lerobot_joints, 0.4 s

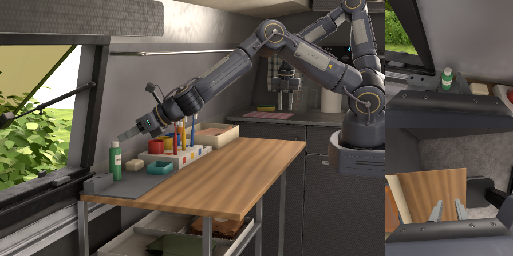R joints 28 16 26 113 -33 56 -74, 391 -283 982, 0 0 -100, -100 0 0, 30. L joints 7 56 -45 68 -71 -34 73, 718 496 969, 86 7 -50, 8 -100 0, 37. Torso joints 539. Base. Camera 9 1850 1239, 34 -93 -16, -94 -35 0
{"right_j1.pos": 28.4, "right_j2.pos": 15.8, "right_j3.pos": 25.5, "right_j4.pos": 113.2, "right_j5.pos": -33.0, "right_j6.pos": 55.8, "right_j7.pos": -74.2, "right_grip.pos": 28, "left_j1.pos": 7.1, "left_j2.pos": 56.1, "left_j3.pos": -45.5, "left_j4.pos": 67.5, "left_j5.pos": -70.5, "left_j6.pos": -33.7, "left_j7.pos": 72.7, "left_grip.pos": 34, "t1.pos": 539.5, "forward.pos": 0.0, "left.pos": 0.0, "turn_left.pos": 0.0}

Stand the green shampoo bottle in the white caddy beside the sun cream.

{"right_j1.pos": 28.4, "right_j2.pos": 15.7, "right_j3.pos": 25.6, "right_j4.pos": 113.2, "right_j5.pos": -33.0, "right_j6.pos": 55.8, "right_j7.pos": -74.2, "right_grip.pos": 28, "left_j1.pos": 8.9, "left_j2.pos": 59.4, "left_j3.pos": -44.8, "left_j4.pos": 62.2, "left_j5.pos": -71.9, "left_j6.pos": -32.9, "left_j7.pos": 75.9, "left_grip.pos": 34, "t1.pos": 539.4, "forward.pos": 0.0, "left.pos": 0.1, "turn_left.pos": 0.0}
